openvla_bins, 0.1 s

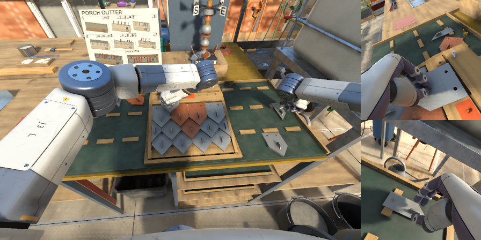R 506 -60 706, 3 44 90, 99 -10 1, 20, tips 15 29 124, 24 64 126, 6 64 125, -10 40 66, -21 39 60. L -46 -82 637, -11 38 92, 99 -2 12, 0, tips 15 -39 124, 24 -52 126, 6 -53 125, -10 -41 57, -22 -41 51. Base. Camera 559, 0 -65 -76

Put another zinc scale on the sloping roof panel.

128 128 128 128 128 128 53 128 128 128 128 128 128 128 128 128 128 128 128 128 128 128 128 128 128 128 128 128 0 128 128 128 128 128 128 128 128 128 128 128 128 128 128 128 128 128 128
